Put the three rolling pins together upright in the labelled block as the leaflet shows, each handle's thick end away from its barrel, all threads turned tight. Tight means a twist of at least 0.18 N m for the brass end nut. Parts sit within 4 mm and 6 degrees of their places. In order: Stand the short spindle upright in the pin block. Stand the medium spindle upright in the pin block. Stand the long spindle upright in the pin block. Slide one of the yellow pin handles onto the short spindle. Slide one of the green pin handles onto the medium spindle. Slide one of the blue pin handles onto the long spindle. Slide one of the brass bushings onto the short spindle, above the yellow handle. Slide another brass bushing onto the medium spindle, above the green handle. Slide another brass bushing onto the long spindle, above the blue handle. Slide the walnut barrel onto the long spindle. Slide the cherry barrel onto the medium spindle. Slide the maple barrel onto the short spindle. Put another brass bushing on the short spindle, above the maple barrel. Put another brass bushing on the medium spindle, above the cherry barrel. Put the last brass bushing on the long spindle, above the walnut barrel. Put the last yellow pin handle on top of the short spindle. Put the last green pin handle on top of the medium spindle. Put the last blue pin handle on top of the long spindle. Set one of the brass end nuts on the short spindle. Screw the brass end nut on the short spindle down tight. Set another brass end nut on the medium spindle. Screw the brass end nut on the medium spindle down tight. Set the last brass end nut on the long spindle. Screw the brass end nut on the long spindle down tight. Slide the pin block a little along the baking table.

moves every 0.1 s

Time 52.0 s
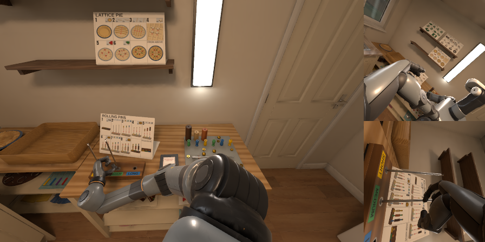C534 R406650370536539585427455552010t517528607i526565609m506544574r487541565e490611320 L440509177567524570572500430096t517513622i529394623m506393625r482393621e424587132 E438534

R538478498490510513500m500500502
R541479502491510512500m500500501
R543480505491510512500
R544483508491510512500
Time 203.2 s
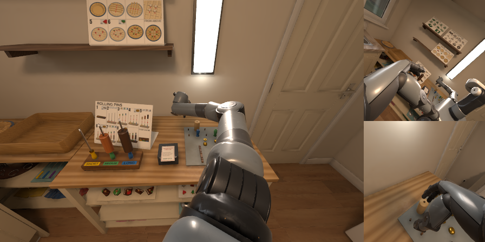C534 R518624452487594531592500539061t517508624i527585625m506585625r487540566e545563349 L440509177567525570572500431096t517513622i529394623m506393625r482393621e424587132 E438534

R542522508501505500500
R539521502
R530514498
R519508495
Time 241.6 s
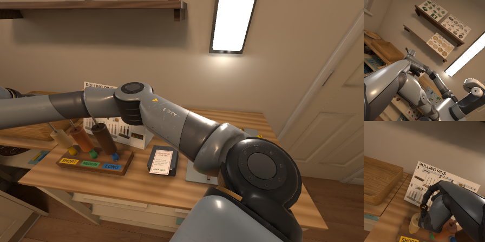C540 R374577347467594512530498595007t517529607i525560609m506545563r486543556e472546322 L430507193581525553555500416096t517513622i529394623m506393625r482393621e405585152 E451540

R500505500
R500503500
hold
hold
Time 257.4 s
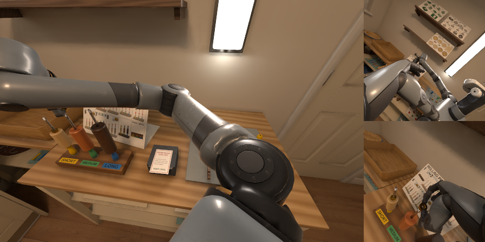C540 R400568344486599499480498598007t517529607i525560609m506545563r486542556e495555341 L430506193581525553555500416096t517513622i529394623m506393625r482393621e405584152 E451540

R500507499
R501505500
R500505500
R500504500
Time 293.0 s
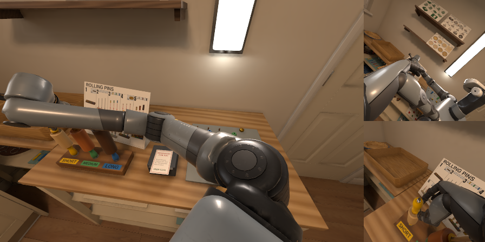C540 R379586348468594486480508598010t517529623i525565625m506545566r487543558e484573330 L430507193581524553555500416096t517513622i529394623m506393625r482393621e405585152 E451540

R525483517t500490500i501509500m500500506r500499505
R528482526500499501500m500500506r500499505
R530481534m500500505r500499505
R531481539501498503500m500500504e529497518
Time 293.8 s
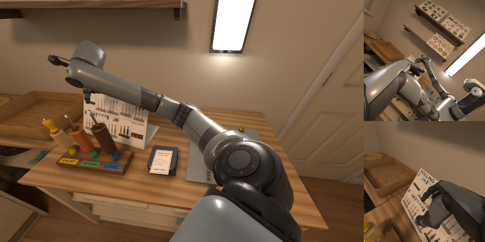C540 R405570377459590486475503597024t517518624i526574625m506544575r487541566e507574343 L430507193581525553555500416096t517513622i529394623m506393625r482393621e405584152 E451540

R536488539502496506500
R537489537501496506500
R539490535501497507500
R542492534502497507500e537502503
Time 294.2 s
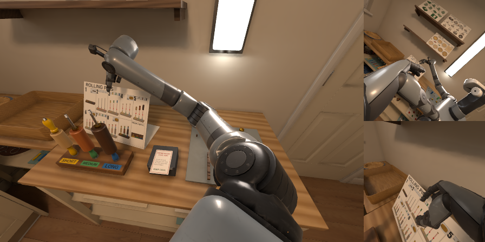C540 R421565393451586486469498595024t517518624i526574625m506544575r487541566e522575345 L430507193581525553555500416096t517513622i529394623m506393625r482393621e405584152 E451540

R544493532502497506500
R546494529501497506500
R547497526501498505500
R549499523501498504500
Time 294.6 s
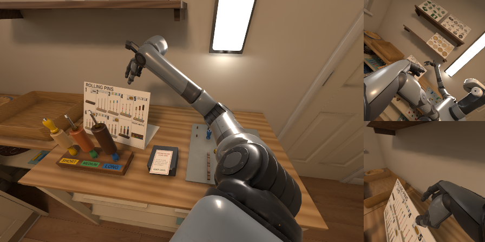C540 R441563406444582486466493594024t517518624i526574625m506544575r487541566e537577345 L430507193581525553555500416096t517513622i529394623m506393625r482393621e405585152 E451540

R550500519501498504500
R551502516
R552504512500499501500
R553506508500500501500
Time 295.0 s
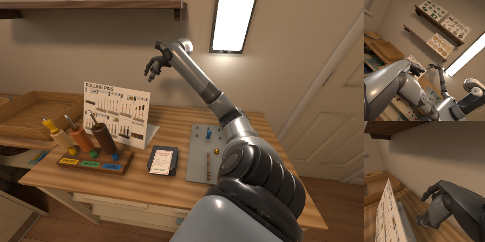C540 R464564413441580485464490593024t517518624i526574625m506544575r487541566e551580341 L430507193581525553555500416096t517513622i529394623m506393625r482393621e405585152 E451540

R553508505
R552510501500500498500
R552512498499501497500
R550513495499501497500
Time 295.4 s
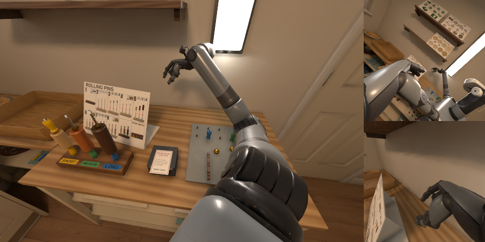C540 R487568414442580486465490593024t517518624i526574625m506544575r487541566e563584335 L430507193581525553555500416096t517513622i529394623m506393625r482393621e405585152 E451540

R551515493499501497500
R550517490499502496500
R548518488498502495500
R547519486498502495500
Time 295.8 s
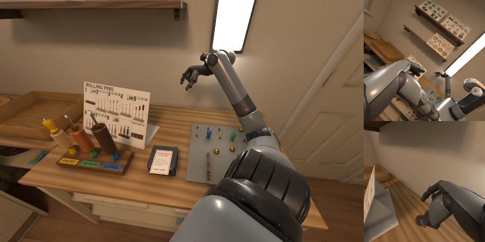C540 R509575410445583487467493594024t517518624i526574625m506544575r487541566e573590326 L430507193581525553555500416096t517513622i529394623m506393625r482393621e405585152 E451540

R547520485498503495500
R546521483498503494500
R545523482498502494500
R543524481498502494500
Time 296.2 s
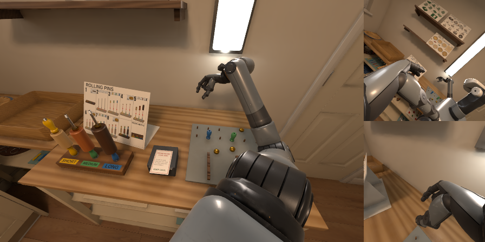C540 R530584403451587488471497596024t517518624i526574625m506544575r487541566e580595314 L430507193581525553555500416096t517513622i529394623m506393625r482393621e405585152 E451540

R543524481498503494500
R542525480498503495500
R540527479498502495500
R539528479498502494500
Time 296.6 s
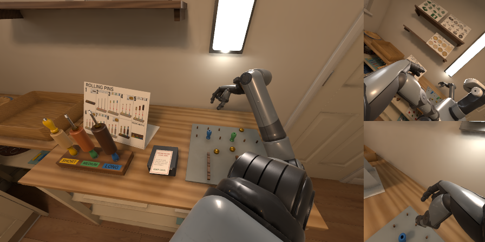C540 R549595394458590488475501597024t517518624i526574625m506544575r487541566e585601301 L430507193581525553555500416096t517513622i529394623m506393625r482393621e405585152 E451540

R540529479498503494500
R538530480499503495500
R537532480499502495500
R535533481499502496500
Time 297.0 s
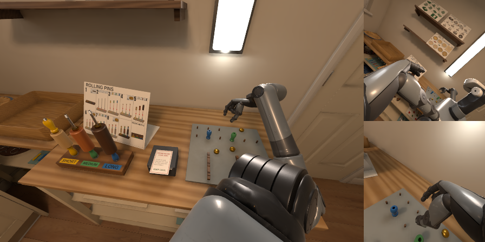C540 R566608385464593488479504598024t517518624i526574625m506544575r487541566e587604287 L430507193581525553555500416096t517513622i529394623m506393625r482393621e405585152 E451540

R535535482499502496500
R532537485499501497500
R527535488499501498500
R520528492
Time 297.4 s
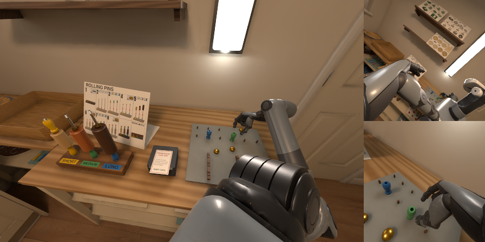C540 R580624378468594488481506598024t517518624i526574625m506544575r487541566e587607277 L430507193581525553555500416096t517513622i529394623m506393625r482393621e405585152 E451540

R512520496
R506511499
hold
hold
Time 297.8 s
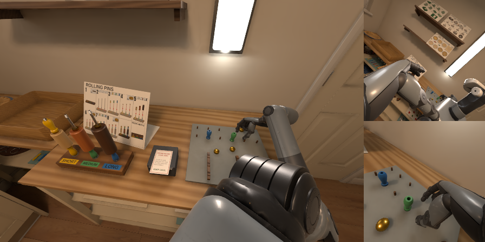C540 R584630377468594488481507598024t517518624i526574625m506544575r487541566e586608275 L430507193581525553555500416096t517513622i529394623m506393625r482393621e405585152 E451540

hold
hold
R492504498
R485508496
R484509496
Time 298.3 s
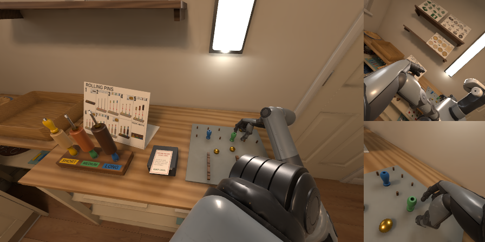C540 R580631376469594488481507598024t517518624i526574625m506544575r487541566e585609274 L430507193581525553555500416096t517513622i529394623m506393625r482393621e405585152 E451540

R485509496
R487508497
R489506497
R493503499
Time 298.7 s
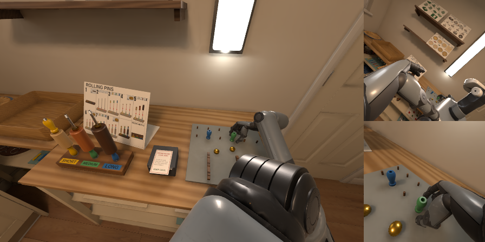C540 R575635374469594488481507598024t517518624i526574625m506544575r487541566e583611271 L430507193581525553555500416096t517513622i529394623m506393625r482393621e405585152 E451540

hold
hold
hold
Rt500507500i499494500
Rt500512500i499489500
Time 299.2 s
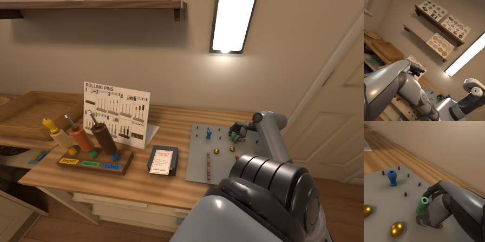C540 R574635374468594488481507598019t517522624i526571625m506544575r487541566e582611271 L430507193581525553555500416096t517513622i529394623m506393625r482393621e405585152 E451540

Rt500513500i499488500
Rt501503499i500497499
Rt501507498i500493498m500500498r500500499
Rt501510497i499489497m500500497r500500497
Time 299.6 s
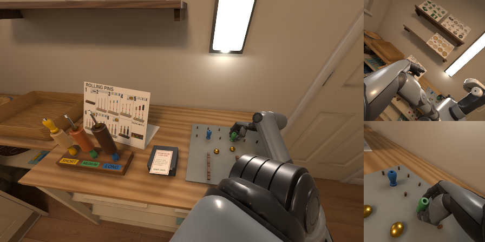C540 R574635374468594488481507598006t517531623i525563624m506544574r487541566e582611271 L430507193581525553555500416096t517513622i529394623m506393625r482393621e405585152 E451540

Rt501512497i499488497m500500497
Ri499488496m500500497r500500497
Rt502511497i499488496m500500497r500500497
Rm500500497
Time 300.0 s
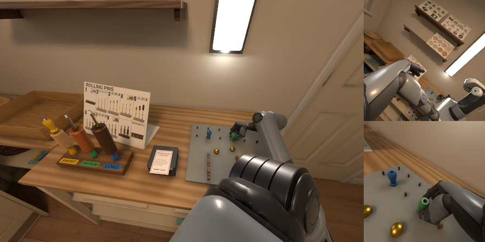C540 R574635374468594488481507598004t516533623i525562625m506544570r487541562e582611271 L430507193581525553555500416096t517513622i529394623m506393625r482393621e405585152 E451540

Rm500500497r500500497
Rm500500497
Rm500500497r500501497
hold
R501500499m500500497r500501498
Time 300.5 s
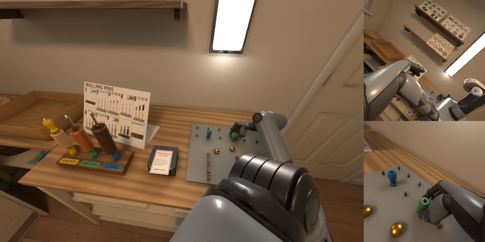C540 R574635374468594488481507598004t516533623i525562625m506544566r487542558e582611271 L430507193581525553555500416096t517513622i529394623m506393625r482393621e405585152 E451540

hold
R501500499
hold
hold
R501491499
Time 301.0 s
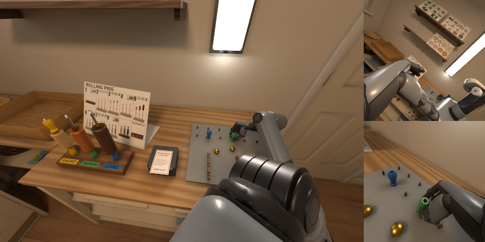C540 R574635374468594488481507598003t516533623i525562625m506544563r487542557e582611271 L430507193581525553555500416096t517513622i529394623m506393625r482393621e405585152 E451540

R501482499
R500477499500499500500
R496475500500498500500
R483471503500496500500
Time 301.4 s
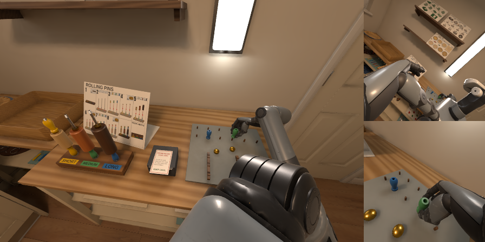C540 R573626374468594487480507598003t516533623i525562625m506544563r487542557e585609273 L430507193581525553555500416096t517513622i529394623m506393625r482393621e405585152 E451540

R470469505500495500500t504510497i499487495m500501500r500501499
R460471505500494500500
R456474505500494500500
R454476504500494501500
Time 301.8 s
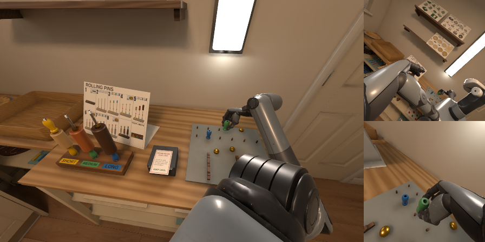C540 R558613376470594485472506596004t517533623i525561624m506545563r486543556e586607281 L430507193581525553555500416096t517513622i529394623m506393625r482393621e405585152 E451540

R452478504500494501500
R451480503500494500500
R452482502500494500500
R450482501500494501500
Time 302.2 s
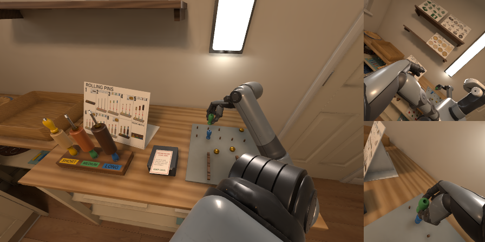C540 R536604378472594482463506593004t517532623i525561624m506545563r486543556e584606292 L430507193581525553555500416096t517513622i529394623m506393625r482393621e405585152 E451540

R451483499500494501500
R451484498500494500500
R451485498500495500500
R451486497500495501500
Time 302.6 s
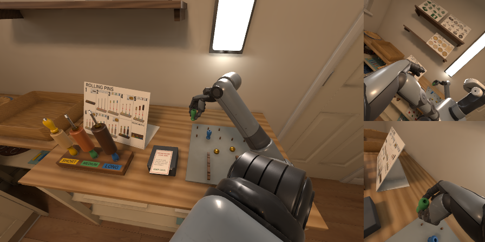C540 R514597377473594480456507589004t517532623i525561624m506545563r486543556e581603305 L430507193581525553555500416096t517513622i529394623m506393625r482393621e405585152 E451540

R450486496500494501500
R449485495500494500500
R450486494500494500500
R450487492500494501500
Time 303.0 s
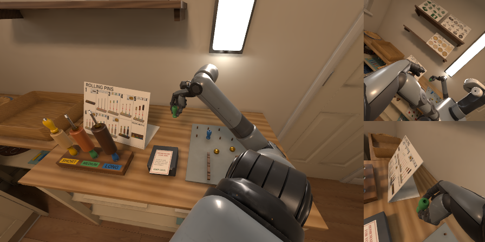C540 R492591375476594477448507585004t517532623i525561624m506545563r486543556e574597319 L430507193581525553555500416096t517513622i529394623m506393625r482393621e405585152 E451540

R450487491500494501500
R451487490500494501500
R451487489500494501500
R450487488501494501500
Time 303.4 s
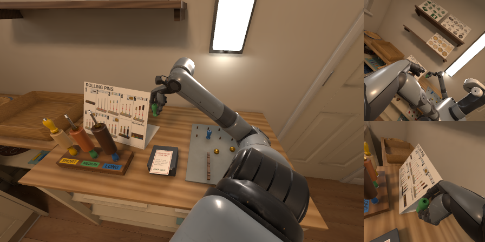C540 R470585370478594474440507580004t517532623i525561624m506545563r486543556e564590331 L430507193581525553555500416096t517513622i529394623m506393625r482393621e405585152 E451540

R450487488501494501500
R451487486500495501500
R451486485500495501500
R452486484500494501500
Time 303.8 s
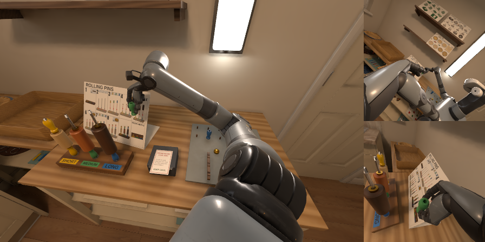C540 R448580365480594473434507574004t517532623i525561624m506545563r486543556e548584341 L430507193581525553555500416096t517513622i529394623m506393625r482393621e405585152 E451540

R453486483500494501500
R452484482500494501500
R453483482500495501500
R454482481500495501500
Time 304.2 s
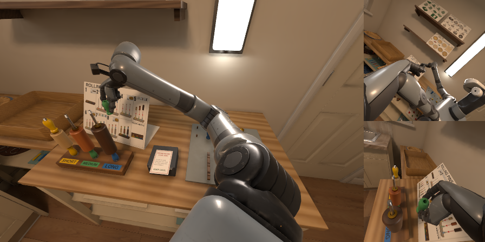C540 R428573357483594472428507569004t517532623i525561624m506545563r486543556e529578345 L430507193581525553555500416096t517513622i529394623m506393625r482393621e405585152 E451540

R455481481500495501500
R457480482500496501500
R461480484500496501500
R471483488
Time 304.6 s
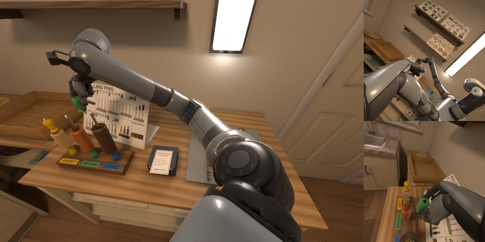C540 R409564350484594470423507564004t517532623i525561624m506545563r486543556e510571345 L430507193581525553555500416096t517513622i529394623m506393625r482393621e405585152 E451540

R481488493500498501500
R491494497
R498498499
R500500499500500501500
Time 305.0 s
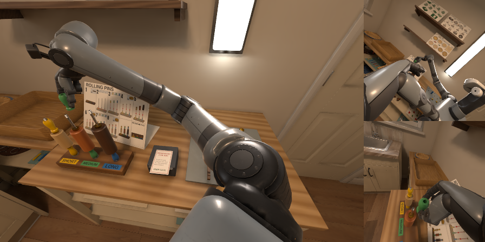C540 R404561348485594470422507562004t517532623i525561624m506545563r486543556e505568344 L430507193581525553555500416096t517513622i529394623m506393625r482393621e405585152 E451540

hold
R499500499
R494501495500500499500
R490502491500500498500
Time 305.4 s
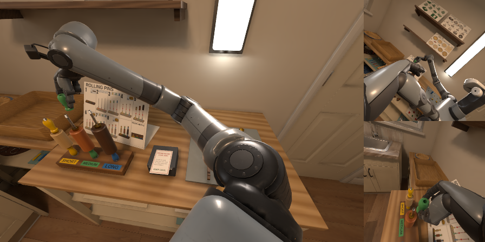C540 R403561347485594470422507562004t517532623i525561624m506545563r486543556e504568343 L430507193581525553555500416096t517513622i529394623m506393625r482393621e405585152 E451540

R490503491
R493505493500500499500
R496506497
R499506500
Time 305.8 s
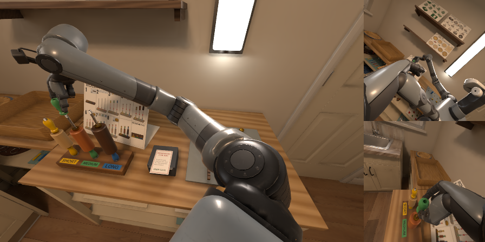C540 R400563344486594470422508562004t517532623i525561624m506545563r486543556e501568342 L430507193581525553555500416096t517513622i529394623m506393625r482393621e405585152 E451540

R501506500
R501505500
R500505500
R500505500
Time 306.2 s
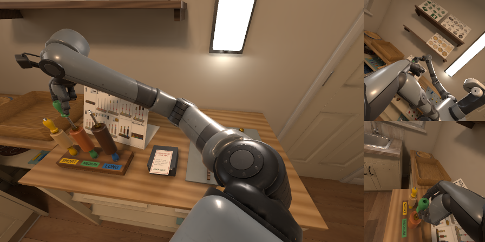C540 R400566344486594470422508562004t517532623i525561624m506545563r486543556e502569342 L430507193581525553555500416096t517513622i529394623m506393625r482393621e405585152 E451540

hold
Rt504511497i499488496
hold
hold
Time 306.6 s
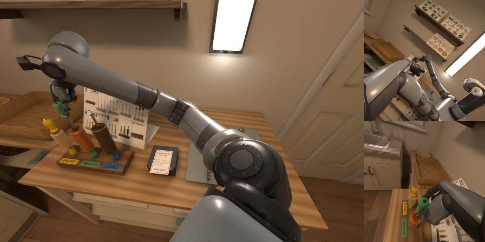C540 R400567344486594470422508562005t517532623i525561624m506545563r486543556e502570342 L430507193581525553555500416096t517513622i529394623m506393625r482393621e405585152 E451540

R500509500
R500518500
R501523500
R501523500
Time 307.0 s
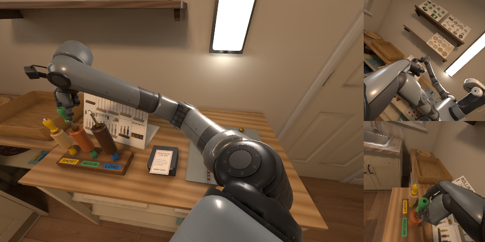C540 R400573344486594470422508562005t518532623i525561624m506545563r486543556e504573342 L430507193581525553555500416096t517513622i529394623m506393625r482393621e405585152 E451540

R500519500
R500513499
R500510499
R501509500
